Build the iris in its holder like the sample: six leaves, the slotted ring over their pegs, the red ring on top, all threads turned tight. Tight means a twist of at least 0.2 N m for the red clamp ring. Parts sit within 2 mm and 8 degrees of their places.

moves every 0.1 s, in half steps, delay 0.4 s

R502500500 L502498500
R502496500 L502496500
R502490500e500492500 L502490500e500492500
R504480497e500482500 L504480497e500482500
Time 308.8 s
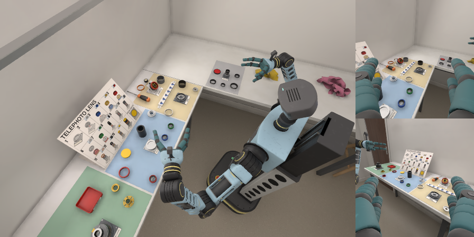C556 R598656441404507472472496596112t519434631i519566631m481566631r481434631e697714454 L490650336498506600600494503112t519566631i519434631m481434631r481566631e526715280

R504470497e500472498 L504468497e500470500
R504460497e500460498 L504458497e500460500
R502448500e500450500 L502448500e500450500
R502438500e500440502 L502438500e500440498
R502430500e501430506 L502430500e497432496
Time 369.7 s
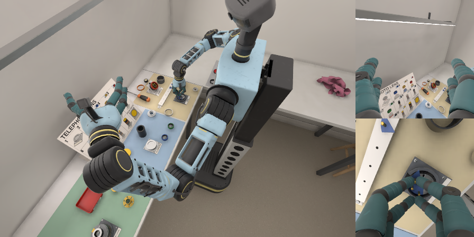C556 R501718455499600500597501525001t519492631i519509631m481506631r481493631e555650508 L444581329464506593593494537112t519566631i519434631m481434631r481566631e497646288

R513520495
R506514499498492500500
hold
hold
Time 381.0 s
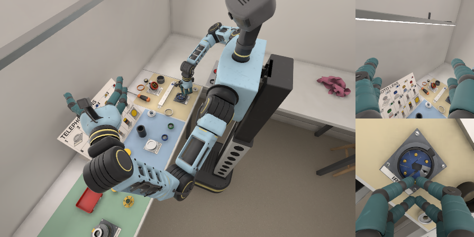C556 R512722458499600500458500591001t518492631i519509631m481507630r481494630e560644512 L444581329464506593593494537112t519566631i519434631m481434631r481566631e497646288

R502510502500498500500
R504510503
R504510503
R504508501
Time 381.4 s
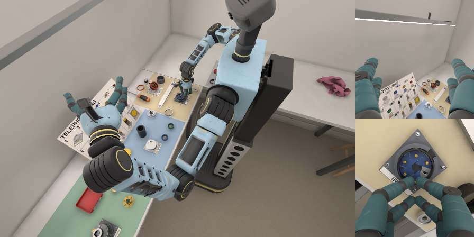C556 R511722458500600501456499590001t518492631i519509631m481507630r481494630e559644512 L444581329464506593593494537112t519566631i519434631m481434631r481566631e497646288

R504506501
hold
hold
R502500500
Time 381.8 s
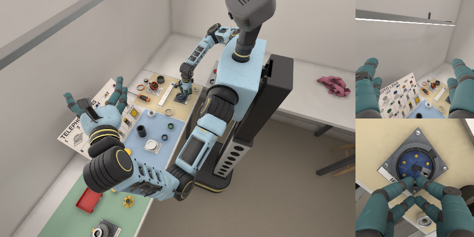C556 R511724458501600501456500590001t518492631i519509631m481507630r481494630e559645512 L444581329464506593593494537112t519566631i519434631m481434631r481566631e497646288

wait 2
Rt500502499i500497499m500498499r500502499
Rt500501500i500501500m500501500r500501500
Rt500498500i500502500m500502500r500498500
Rt500495500i500504500m500504500r500495500
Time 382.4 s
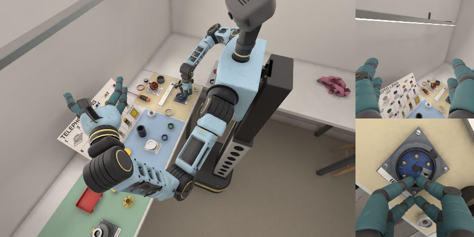C556 R511725458500600501456500590001t519492631i519509631m481507630r481494630e559645512 L444581329464506593593494537112t519566631i519434631m481434631r481566631e497646288

Rt500493500i500505500m500505500r500493500
Rt500492500i500505500
R504500501i500506500m500503500r500496500
Rt500492501i500506501m500502500
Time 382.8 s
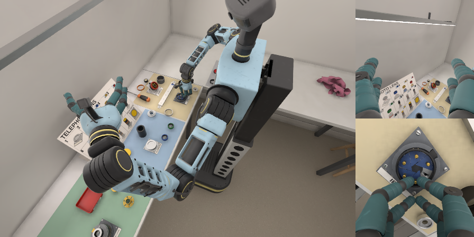C556 R511725458500600501456499590005t519491631i519512631m481509630r481492631e559645512 L444581329464506593593494537112t519566631i519434631m481434631r481566631e497646288

Rt500493502i500506501
Rt500493502
R504498501t500497501i500501500m500498499r500502499
R504492501t500499501i500498500m500496499r500504499
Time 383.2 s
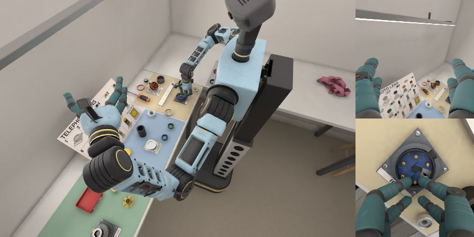C556 R511724458500600501456499590010t519488629i519514630m481513631r481487631e559645512 L444581329464506593593494537112t519566631i519434631m481434631r481566631e497646288

R504478501500502500500
R504464501500504500500
R499458506500520500500t500499501i500501501m500503501r500497501
R491464513500544500500
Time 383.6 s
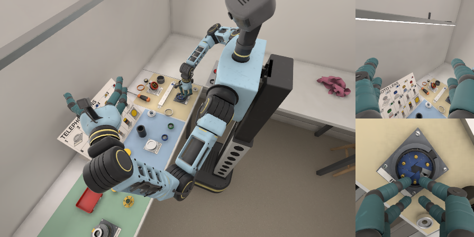C556 R511724458500600501456500590011t519487630i519514630m481513630r481487630e559645512 L444581329464506593593494537112t519566631i519434631m481434631r481566631e497646288

R481474523500574500500i500502501
R476486530500600500500
R470494537500618502500
R468498538500628502500e502500500
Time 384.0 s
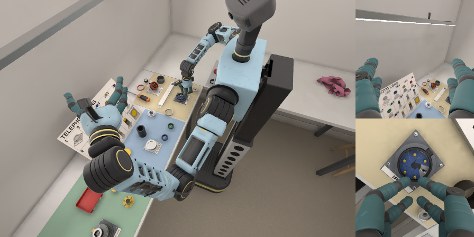C556 R511718458500600501465499594012t519486631i519513630m481512630r481488630e560643513 L444581329464506593593494537112t519566631i519434631m481434631r481566631e497646288

R468498538502632502500
R468498538502632500500
R468498536500632500500
R468500538500632502500
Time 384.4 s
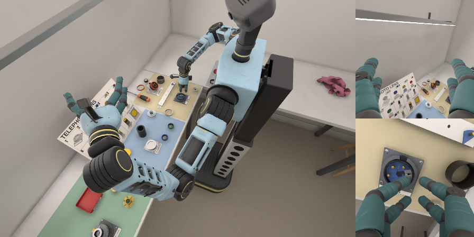C556 R507717463500600500516500599013t519485631i519514631m481514631r481486631e561643513 L444581329464506593593494537112t519566631i519434631m481434631r481566631e497646288

R468500538500632502500
R468500538502634502500
R470500539502634500500
R468500538502634500500
